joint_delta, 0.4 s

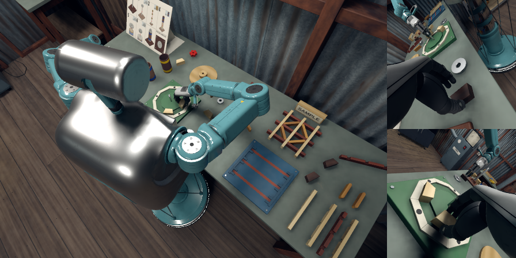R joints 87 22 -112 100 97 -23 -24, 375 50 56, -2 15 -99, -3 99 15, 23, tips 15 27 124, 22 64 126, 4 65 125. L joints 82 71 -106 59 138 -79 -118, 387 502 53, -1 0 -100, 4 100 0, 40, tips 15 -19 124, 21 -74 125, 4 -74 126. Torso joints 362. Base. Camera -102 -403 967, 35 31 -88, 48 -87 -12

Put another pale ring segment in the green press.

R518463473482462480562485t502518495i499488496m500494498 L447468508453523519461499t500500500i500500500m500499500 B500500500
